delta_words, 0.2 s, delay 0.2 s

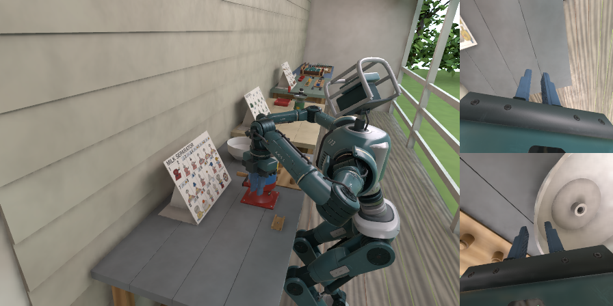R 188 697 1630, -7 99 9, -64 -11 76, 31. L 109 495 844, -1 100 0, 65 1 -76, 19. Base. Camera 1497, 2 40 92, 100 -4 0

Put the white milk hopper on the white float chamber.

R down 3 away 1 tipaway 0 close 31 L right 0 B500500500
